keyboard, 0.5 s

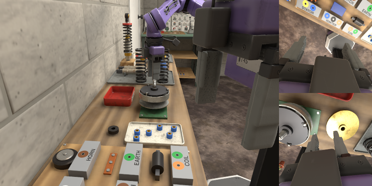R 55 246 779, 0 100 0, -30 -1 95, 39. L 104 112 210, 0 100 -1, -18 1 98, 94. Base. Camera 352, 0 38 92, 100 1 0

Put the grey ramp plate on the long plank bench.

R> a2 r34 s77
